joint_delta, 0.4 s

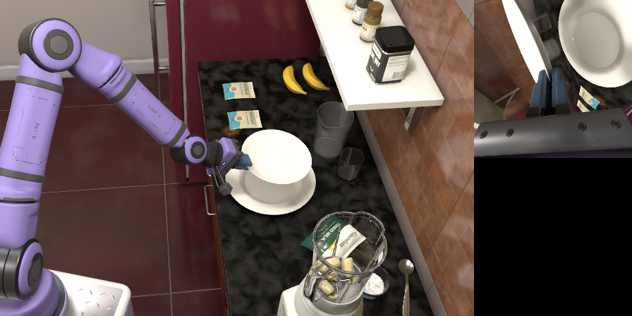R joints -4 46 -50 123 -4 -27 -44, 719 -494 207, 44 -71 -55, -24 49 -84, 4. Camera -294 -615 1360, 66 9 -74, 19 -98 4

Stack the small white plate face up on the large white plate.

R479636517427575505525496
